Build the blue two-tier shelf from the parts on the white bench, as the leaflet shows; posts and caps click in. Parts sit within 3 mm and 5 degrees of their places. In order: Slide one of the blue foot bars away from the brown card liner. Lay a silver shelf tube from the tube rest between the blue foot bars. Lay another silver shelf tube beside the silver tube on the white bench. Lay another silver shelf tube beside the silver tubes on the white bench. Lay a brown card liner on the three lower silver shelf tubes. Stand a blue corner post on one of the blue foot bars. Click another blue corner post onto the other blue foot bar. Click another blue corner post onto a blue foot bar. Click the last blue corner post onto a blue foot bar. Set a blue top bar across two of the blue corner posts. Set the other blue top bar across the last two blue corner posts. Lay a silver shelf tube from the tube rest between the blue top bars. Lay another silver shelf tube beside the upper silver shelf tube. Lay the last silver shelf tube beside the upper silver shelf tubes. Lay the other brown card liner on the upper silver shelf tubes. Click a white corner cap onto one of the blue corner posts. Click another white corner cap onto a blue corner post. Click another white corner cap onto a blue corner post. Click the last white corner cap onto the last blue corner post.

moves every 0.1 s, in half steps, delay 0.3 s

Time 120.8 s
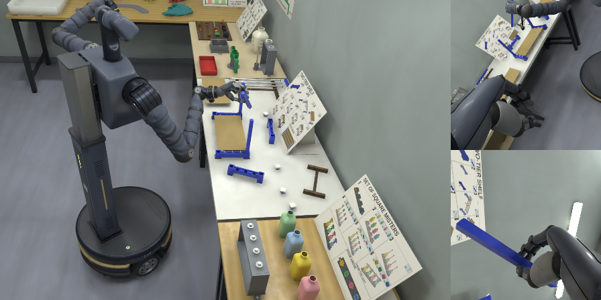C539 R543732633579519441555435553010t515533624i524558625m507558625r490543556l478542551e475777581 L380720750500600501410500544015t515468625i524438625m506438625r490460566l479460559e307708718

R460512569472474502500t503526490
R458514569472474502500e505496512
R455516572473474500500e509492514
R455520572473474500500e514490515
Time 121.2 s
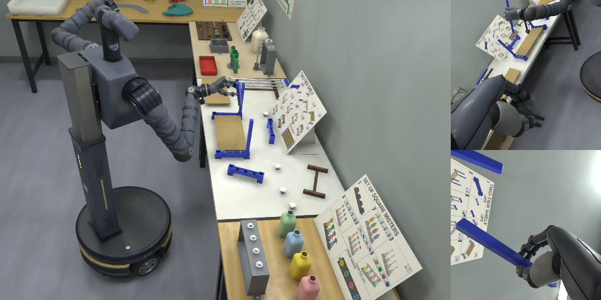C539 R535733649589508454543450575010t515533624i524558625m507558625r490543556l478542551e474777583 L380720750500600501410500544015t515468625i524438625m506438625r490460566l479460559e307708718

R454528574472474502500e510492519
R450532575473474503500e501496523
R448542577475474502500
R451552574475474502500
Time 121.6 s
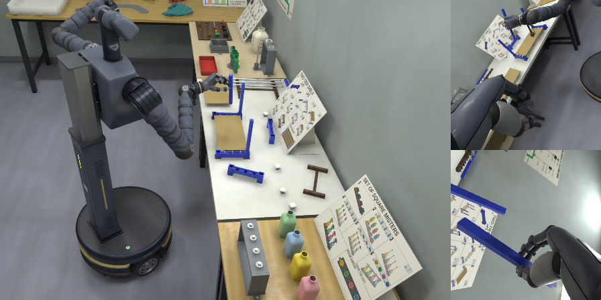C539 R524736668597500474525471592010t516533624i524558625m507558625r490543556l478542551e475776586 L380720750500600501410500544015t515468625i524438625m506438625r490460566l479460559e307708718

R456564562476476503500
R465570549480478504500
R479562530486484504500
R489544512492490501500
